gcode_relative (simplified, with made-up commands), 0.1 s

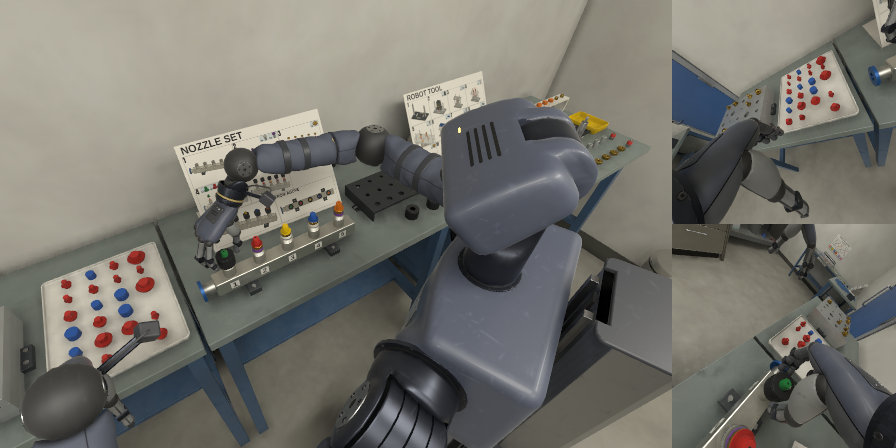R 568 55 126, 0 -1 -100, 12 99 -1, 49, tips 15 15 124, 24 79 126, 6 79 126, -10 40 66, -22 39 59. L 471 389 168, 0 0 -100, -100 0 0, 96, tips 15 12 123, 21 -106 124, 4 -106 125, -13 -107 122, -28 -104 102. Base. Camera 56 359 761, 39 -60 -70, -83 -56 1

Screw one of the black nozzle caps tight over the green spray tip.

T1 G91 G1 X0.0 Y0.0 Z0.0 A0.0 B0.0 C10.5 S48.7
